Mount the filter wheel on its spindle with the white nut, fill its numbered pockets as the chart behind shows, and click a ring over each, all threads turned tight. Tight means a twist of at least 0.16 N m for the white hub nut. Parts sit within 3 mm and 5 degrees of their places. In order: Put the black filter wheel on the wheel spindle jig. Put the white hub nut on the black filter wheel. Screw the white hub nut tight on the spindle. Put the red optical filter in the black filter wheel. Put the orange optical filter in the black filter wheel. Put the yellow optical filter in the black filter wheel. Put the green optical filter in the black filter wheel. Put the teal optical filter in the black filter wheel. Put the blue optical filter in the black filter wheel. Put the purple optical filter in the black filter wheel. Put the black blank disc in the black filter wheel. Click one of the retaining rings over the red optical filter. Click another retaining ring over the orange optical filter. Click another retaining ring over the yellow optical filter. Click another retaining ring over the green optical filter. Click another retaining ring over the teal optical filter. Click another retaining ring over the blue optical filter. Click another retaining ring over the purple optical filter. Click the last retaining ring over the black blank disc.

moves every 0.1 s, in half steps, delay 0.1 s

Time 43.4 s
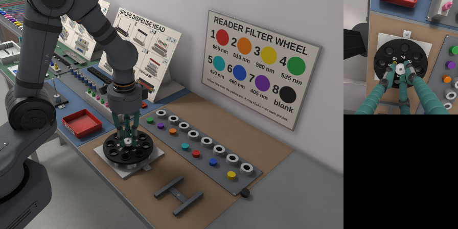C536 R466668433500600500499500600027e433548415

R502500500500612500500
R500500500500612500500
R500500500500612500500
R500500500500612500500
R500500500500610500500
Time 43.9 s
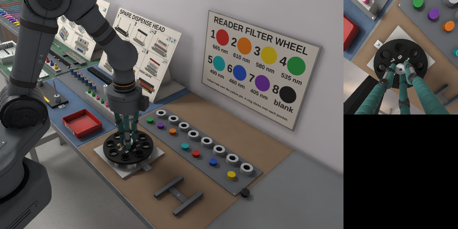C536 R466668433500600500591500541027e430550416

R500500500500606500500
R500500500500594500500
R500500500500576500500
R500500500500560500500
R500500500500548500500
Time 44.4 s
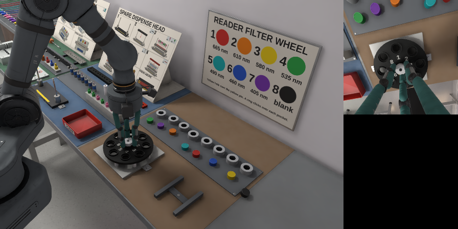C536 R466668432500600500593500464027e429550417

R500500500500528500500
hold
hold
R500500502502508500500
R500500502502512500500
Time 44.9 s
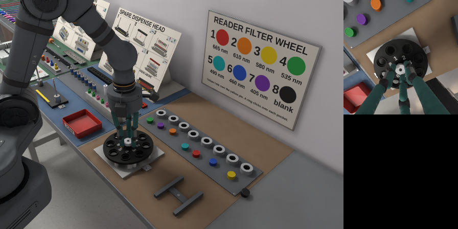C536 R467668432500600500583500445027e429551417

R500500502500510500500
hold
hold
R500500502500506500500
R500500502500512500500
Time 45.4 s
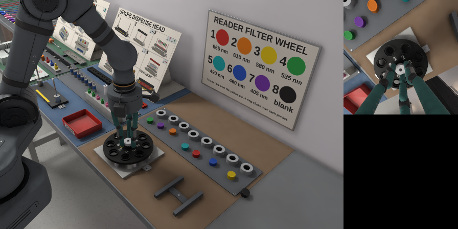C536 R467668432500600500580500440027e429551417

hold
hold
R500498502500502500512
hold
R500496502
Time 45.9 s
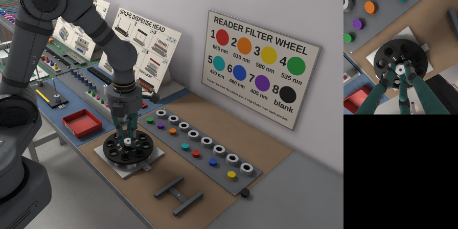C536 R467668432500600500577500436029e428551417

R498494500
R498484498
R504472499
R531472498502496500500
R559480496500490500500
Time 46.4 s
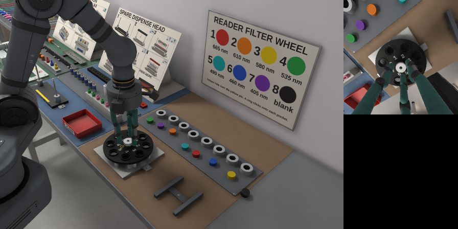C536 R467664433500600500577500436040e426550416

R581492495500488502500
R600498495500486500500
R614506493500486500500
R620512492502486500500
R620518492502486498500
